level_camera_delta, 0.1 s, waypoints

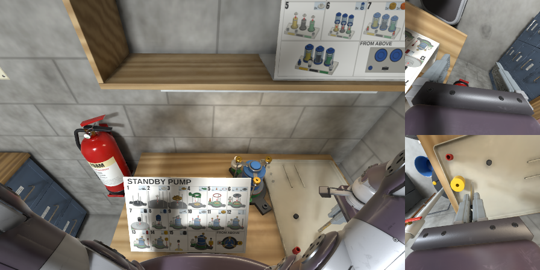R 428 590 229, 2 100 0, 7 -1 100, 9. L -383 592 119, 1 100 0, -96 0 -28, 94. Base. Camera 770, 0 69 72, 100 0 0

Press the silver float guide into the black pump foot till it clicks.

R410500560501502501491 L500500500500500500500 B500500500
